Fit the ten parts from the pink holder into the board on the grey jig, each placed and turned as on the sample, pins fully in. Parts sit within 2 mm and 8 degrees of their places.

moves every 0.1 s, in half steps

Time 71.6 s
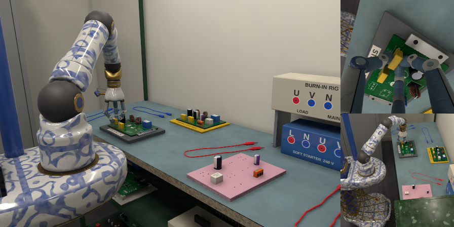C516 R437596579497600497579504562007t500485646i505508642m495508642e442495509

R502508499
R502508499
R500508500
R500506500
Rt500522488
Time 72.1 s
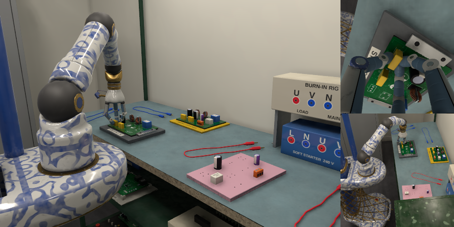C516 R437597579497600496578504562007t500485646i505508642m495508642e442496510

R500500500
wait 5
Rt500520489i484487487m516487487
Rt500509496i493494495m507494495
Rt500499500i500500501m500500501
Rt500499500i501501500m499501500
Rt500499500i501501500m499501500
Rt500499499i502501499m498501499
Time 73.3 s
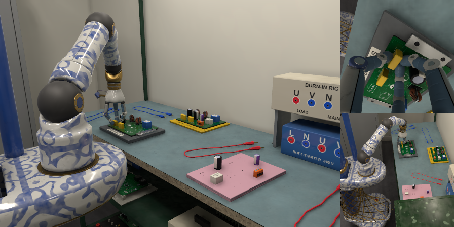C516 R437597579497600496578504562012t500482646i507510643m493510643e442495510

Rt500497500i503501500m497501500
Rt500496500
Rt500497500i503501500m497501500
Ri506501502m494501502
Ri507501503m492501503
